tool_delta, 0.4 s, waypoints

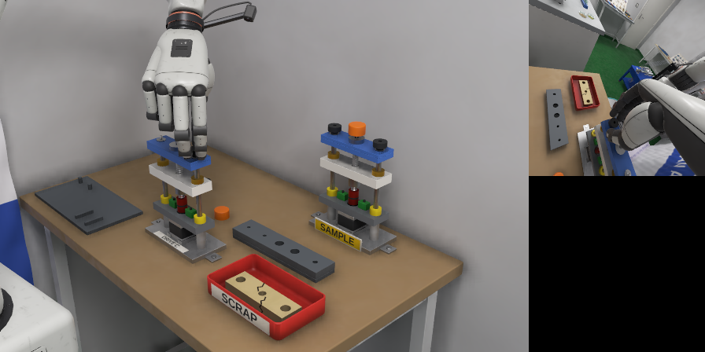R -125 432 1063, -1 100 0, -4 0 -100, 27, tips 21 42 177, 33 91 178, 9 91 178, -14 57 92, -31 56 82. Base. Camera 651, 0 42 91, 100 1 0

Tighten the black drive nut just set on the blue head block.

R498500498499501399501t500501500i500500500m500500500r500500502l501499502 B500500500
